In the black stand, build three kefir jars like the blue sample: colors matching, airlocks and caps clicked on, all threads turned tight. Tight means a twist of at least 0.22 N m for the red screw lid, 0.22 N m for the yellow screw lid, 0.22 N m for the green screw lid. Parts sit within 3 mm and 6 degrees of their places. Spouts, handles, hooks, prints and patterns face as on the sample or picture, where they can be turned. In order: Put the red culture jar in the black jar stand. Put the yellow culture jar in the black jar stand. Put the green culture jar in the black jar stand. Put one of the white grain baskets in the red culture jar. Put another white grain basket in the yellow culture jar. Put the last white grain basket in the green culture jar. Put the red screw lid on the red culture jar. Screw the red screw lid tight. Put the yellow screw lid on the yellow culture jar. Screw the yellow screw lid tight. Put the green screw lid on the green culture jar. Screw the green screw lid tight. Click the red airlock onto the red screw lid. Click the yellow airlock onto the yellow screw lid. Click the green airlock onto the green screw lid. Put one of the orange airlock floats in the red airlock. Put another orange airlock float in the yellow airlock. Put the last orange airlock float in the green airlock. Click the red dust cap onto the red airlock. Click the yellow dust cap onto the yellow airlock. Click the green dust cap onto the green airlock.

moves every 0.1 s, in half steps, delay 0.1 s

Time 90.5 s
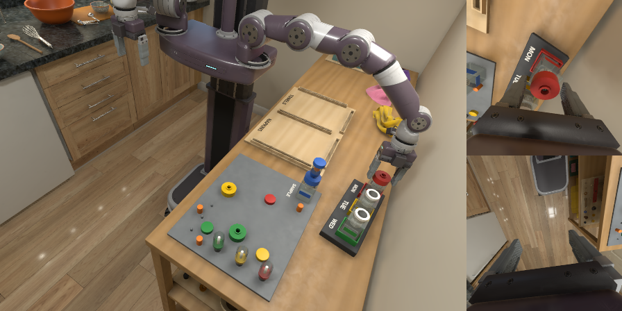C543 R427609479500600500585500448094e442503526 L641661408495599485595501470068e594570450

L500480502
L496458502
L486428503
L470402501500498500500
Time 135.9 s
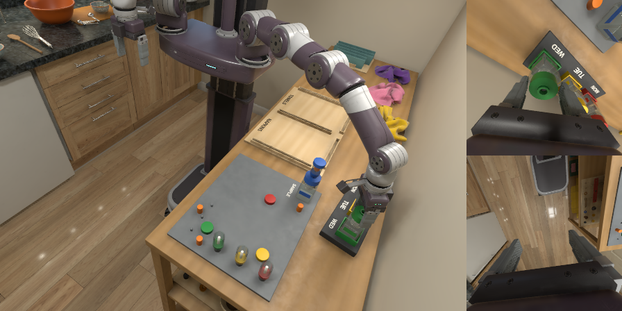C543 R427609478500600500585500448094e442503526 L611660370515599498511500599062e569576425

hold
hold
L498498504500500500484
hold
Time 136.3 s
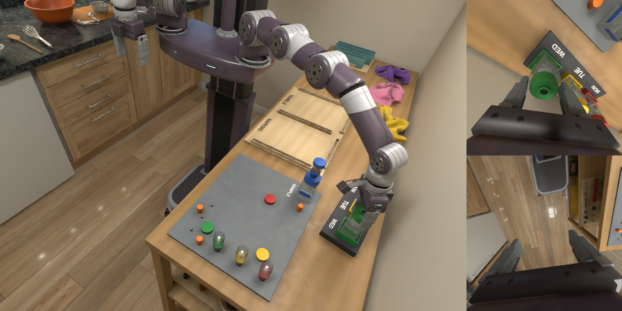C543 R427609478500600500585500448094e442503526 L612660370515599498511500599062e569576425

hold
hold
L498496502500508500495
L500496500500522500500
L500498500498546500500
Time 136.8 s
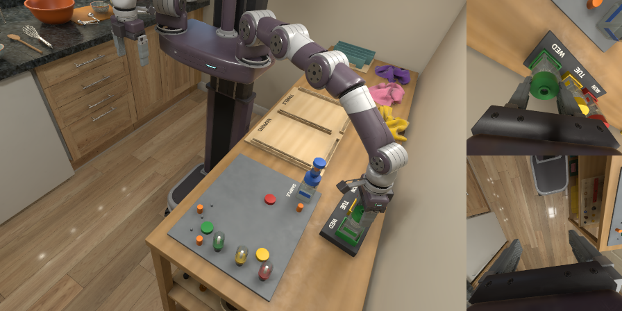C543 R427609478500600500585500448094e442503526 L611660370515599498514500599051e569576425

L500498500498574500500
L498498500500588500500
L498498500500592500500
L498498500500594500500
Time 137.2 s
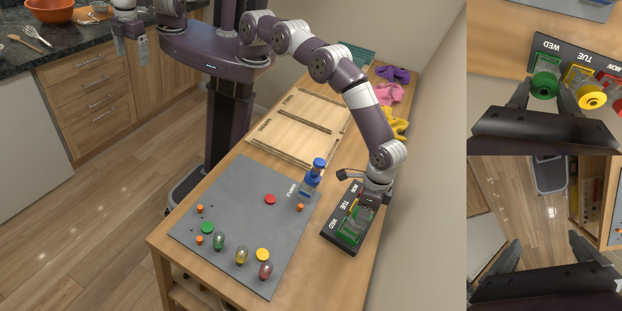C543 R427609479500600500585500448094e442503526 L611660369513599491560500580051e571572427

L498498500498594500500
L498498500498590500500
L496498502500584500500
L498498502500568500500
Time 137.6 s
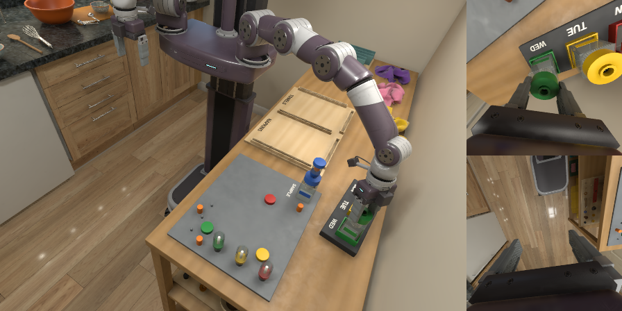C543 R427609479500600500585500448094e442503526 L611660369503599485597500523051e574572429

L498498502500546500500
L498498502498524498500
L498498504498510498500
hold
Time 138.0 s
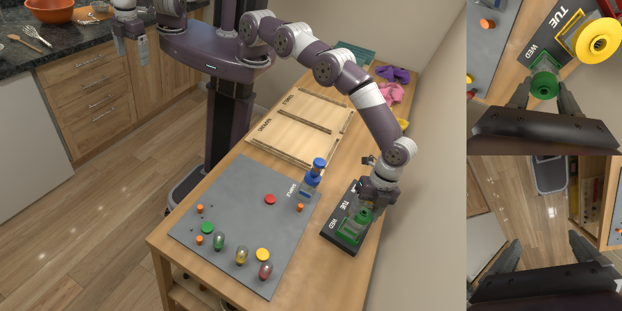C543 R427609478500600500585500448094e442503526 L611660369497599485599500486051e575575429

L500496502
hold
L500496502500500500511
hold
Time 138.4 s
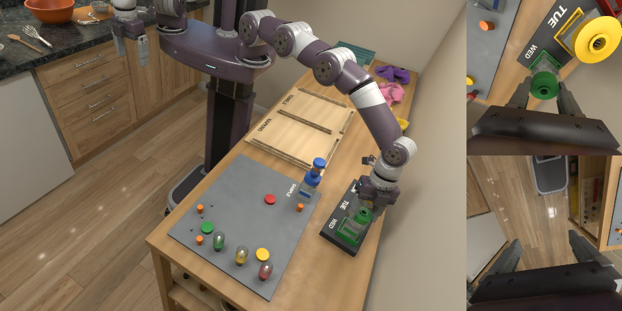C543 R427609478500600500585500448094e442503526 L611660369497599485599500485051e575575429

hold
hold
L498498502500492500500
L498498502498478500500
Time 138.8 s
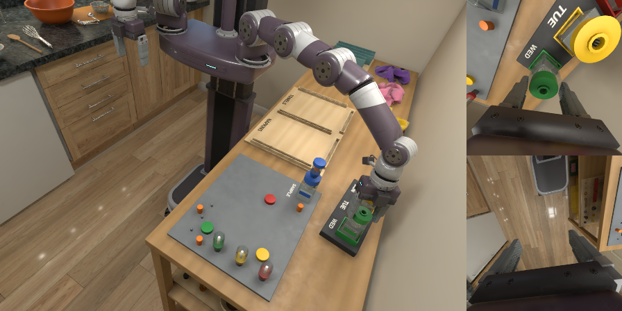C543 R427609478500600500585500448094e442503526 L611660369497599485599500485062e575575429

L498496502496456500500
L500496504494430498500
L502496504494414498500
L502496504494410498500
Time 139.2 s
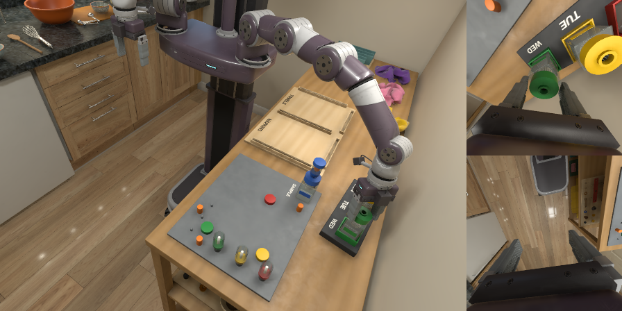C543 R427609478500600500585500448094e442503526 L611660369503598482598500518062e574570429

L500496504494410496500
L500496502494408494500
L502496504496412494500
L500496504496424494500
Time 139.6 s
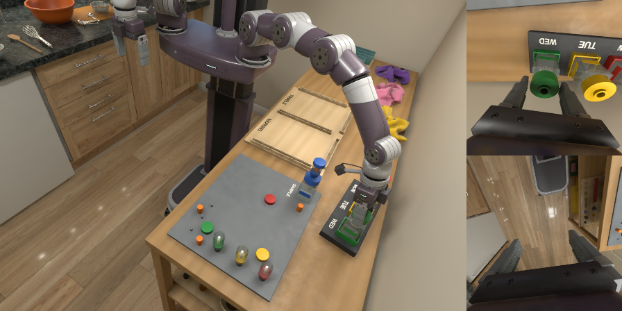C543 R427609478500600500585500448094e442503526 L612660369518597485564500577062e570566427

L500498504498440496500
L500498504500460498500
L500496504500478498500
hold
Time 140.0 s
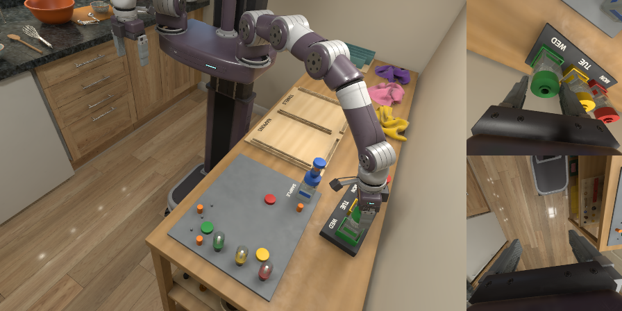C543 R427609478500600500585500448094e442503526 L612659369526596494524500597062e567570425

hold
hold
hold
L500498502500500500484
hold
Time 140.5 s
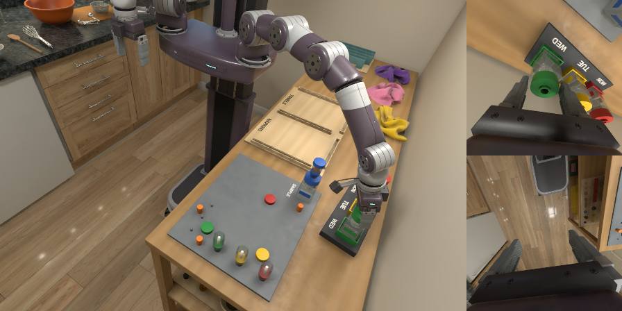C543 R427609478500600500585500448094e442503526 L612659369527596495520500598062e567570425

hold
hold
L498498504498506500494
L498498502498518500500
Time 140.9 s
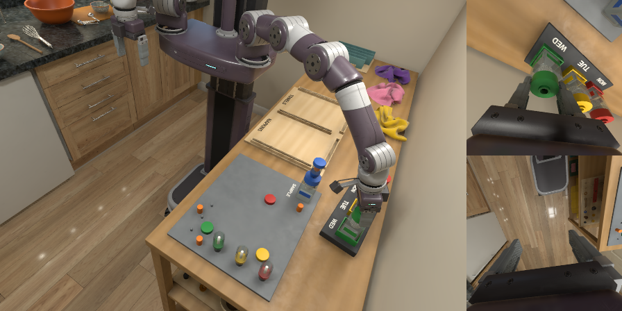C543 R427609478500600500585500448094e442503526 L612659369527596495521500598051e567570425

L498496502500538500500
L498498500500560500500
L498498500500574500500
L496498500500578498500
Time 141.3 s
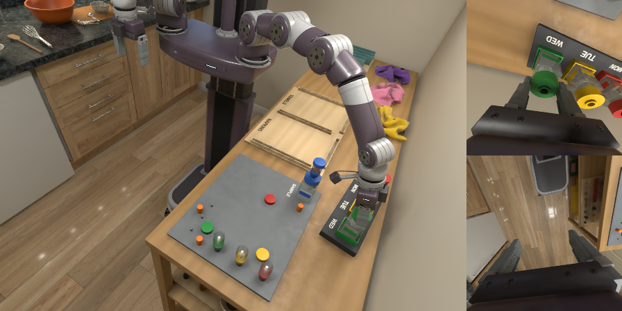C543 R427609479500600500585500448094e442503526 L612660369523596485553501585051e568566427

L498498500500578498500
L498498500502578500500
L498498502500578500500
L496498502500578498500
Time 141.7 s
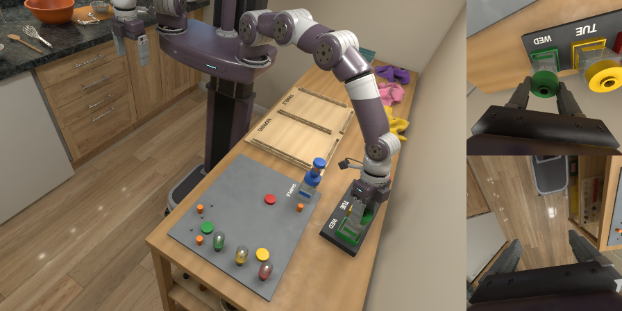C543 R427609478500600500585500448094e442503526 L611660369510596475592501540051e572564430

L496498502500576498500
L496496502500570498500
L498496504500556498500
L498496504500538498500
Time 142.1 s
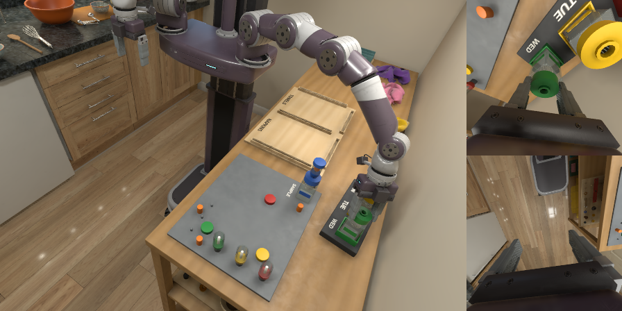C543 R427609478500600500585500448094e442503526 L611660369496596473599501487051e576568432

L498496504498522498500
hold
L500496502
hold
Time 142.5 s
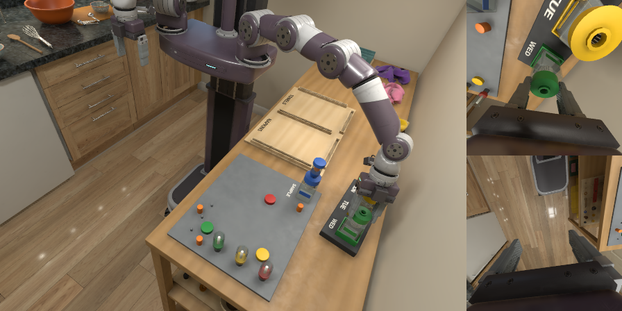C543 R427609478500600500585500448094e442503526 L610660369492596473596500473051e577571432

hold
L500496502500500500511
hold
hold
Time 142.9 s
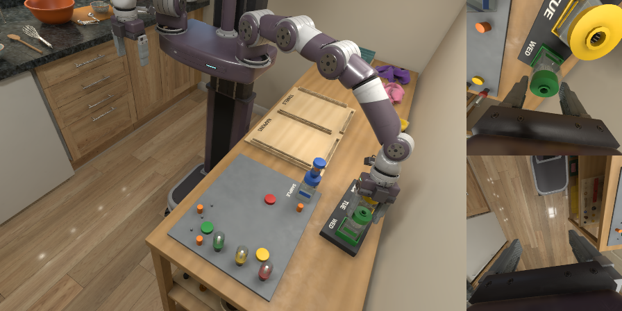C543 R427609478500600500585500448094e442503526 L611659369492596474596501473062e577571432

hold
L498498504500492498500
L500498504502480498500
L500498502504462500500
L500498502504440500500
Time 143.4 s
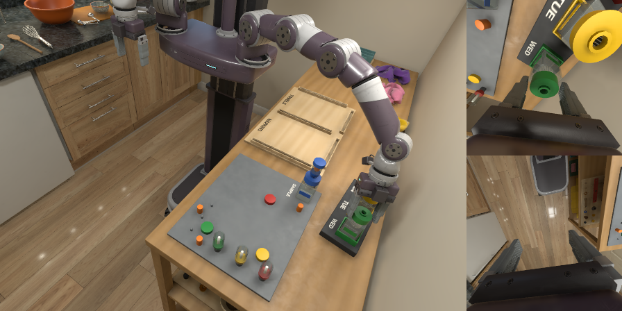C543 R427609478500600500585500448094e442503526 L611660369495596474598500480062e577570432

L500498502506424500500
L502498504506420502500
L500498504506420502500
L500498504506420502500
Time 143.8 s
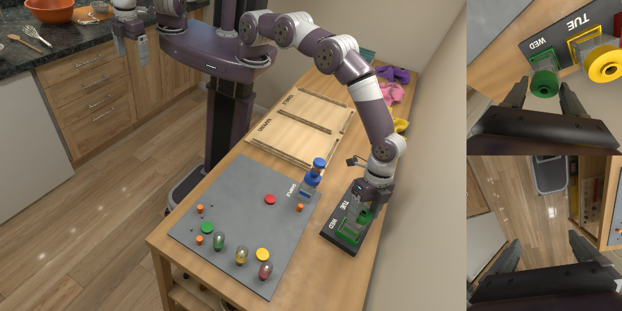C543 R427609479500600500585500448094e442503526 L611660369507597478595500532062e573567430

L500498506504420504500
L500498506504420504500
L500498504502426504500
L498498504502432504500
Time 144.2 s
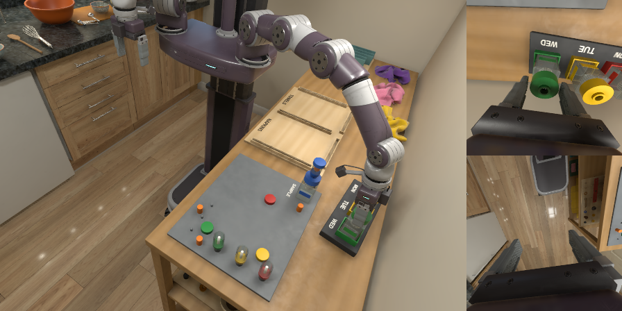C543 R427609478500600500585500448094e442503526 L612660369515598489559500580062e570570427

L498498504502448504500
L498498504500466502500
L500498504500482502500
L500496504500492500500
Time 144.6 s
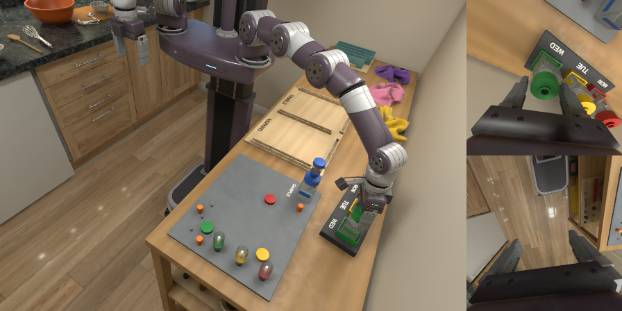C543 R427609478500600500585500448094e442503526 L611660369515599497523500597062e569575426

hold
L498498504
hold
L498496502500502500484
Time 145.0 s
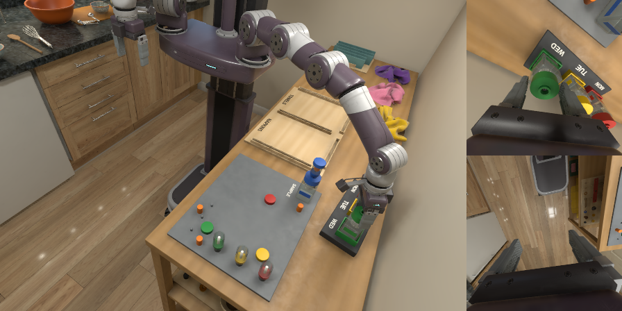C543 R427609478500600500585500448094e442503526 L612660370515599497520500598062e569576426

hold
hold
hold
hold
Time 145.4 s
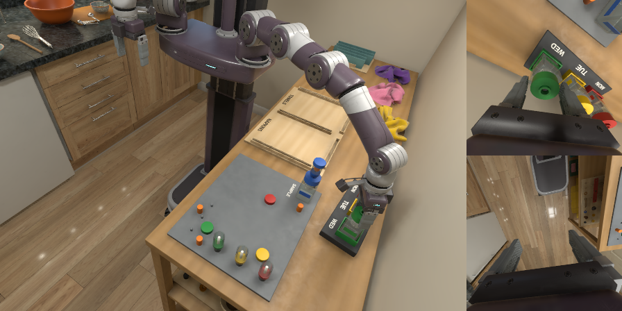C543 R427609478500600500585500448094e442503526 L611660369515599497520500598062e569576426

hold
L500498504498508500500
L500498502498524500495
L500498502500550500500
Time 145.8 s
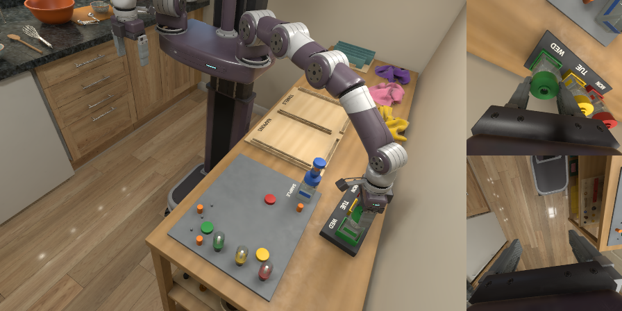C543 R427609478500600500585500448094e442503526 L612660370515599496523500597051e569575426

L498498500500578500500
L498498500500596500500
L498498502500600500500
L498498502500598500500
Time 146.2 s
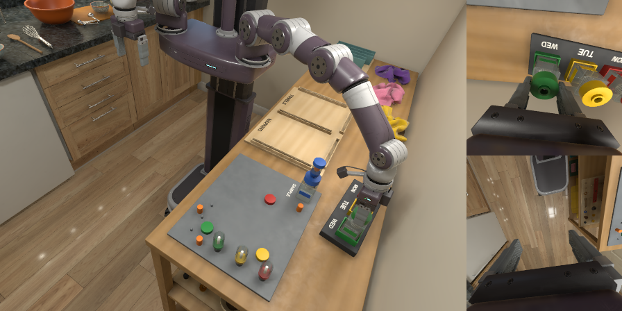C543 R427609479500600500585500448094e442503526 L611660369511599489570500572051e571572427

L498498502500594498500
L496498502500584498500
L498498502498572498500
L498498502498562498500
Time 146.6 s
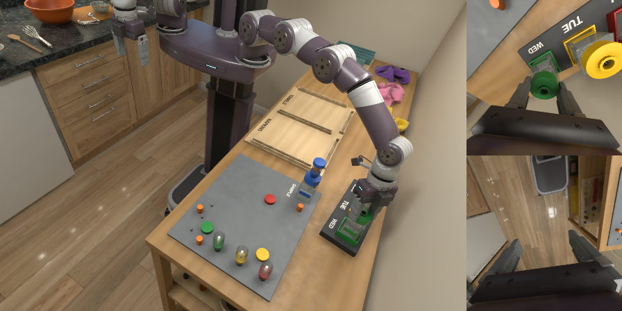C543 R427609478500600500585500448094e442503526 L611660369501599485599501511052e574573429

L498498504500552500500
L496498506500534500500
L498498506500516500500
L498498504
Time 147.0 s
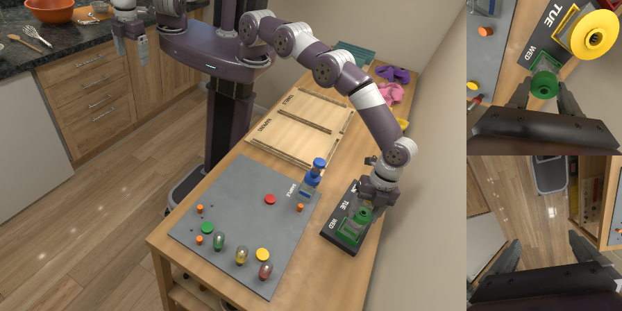C543 R427609478500600500585500448094e442503526 L611660369496599485597500475052e575576430

hold
hold
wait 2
L496498504
hold
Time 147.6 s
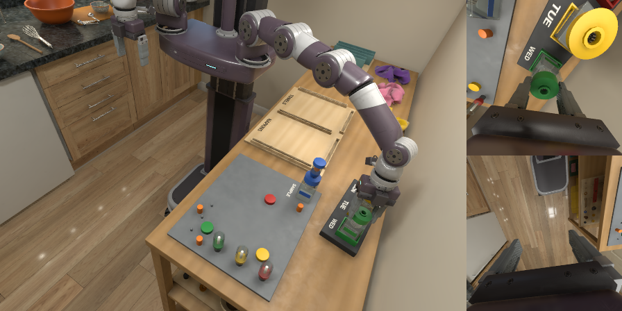C543 R427609478500600500585500448094e442503526 L611660369496599485597500474051e575576429

L496498506
hold
hold
L496498506500504500511
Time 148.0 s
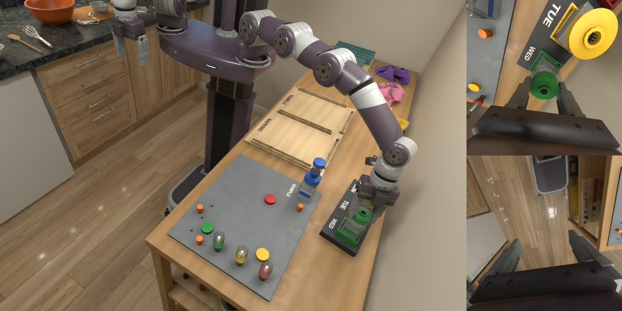C543 R427609478500600500585500448094e442503526 L611660369496599484597500474051e575576429

hold
hold
hold
L498496502500500500500
